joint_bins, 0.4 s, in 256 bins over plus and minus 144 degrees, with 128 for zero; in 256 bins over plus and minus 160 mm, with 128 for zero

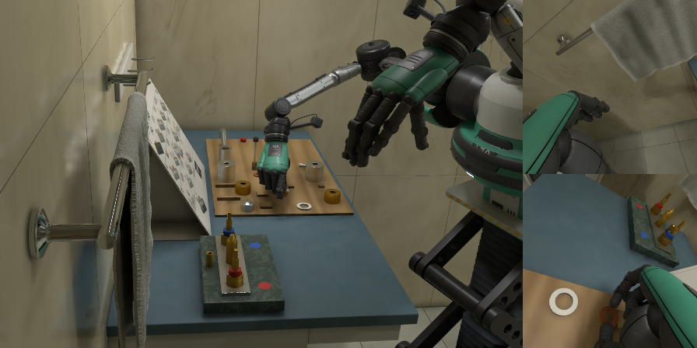R joints 103 100 -114 109 120 -53 -61, 374 -384 33, -9 6 -99, 58 82 0, 12, tips 18 27 106, 17 64 108, 6 44 63, -10 41 57, -22 41 51. L joints 99 40 -46 93 62 -108 37, 561 206 402, 0 0 -100, -100 0 0, 96, tips 15 12 123, 21 -106 124, 4 -106 125, -13 -107 122, -28 -104 102. Torso joints 212. Base. Camera 1053 780 669, -43 -81 -39, -89 45 5

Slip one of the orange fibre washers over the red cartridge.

129 121 133 129 126 128 139 0 128 128 128 128 128 128 128 128 128 128 129 127 128 129 128 128 128 128 128 128 128 128 255 128 128 128 128 128 128 128 128 128 128 128 128 128 128 128 128 128 128 128
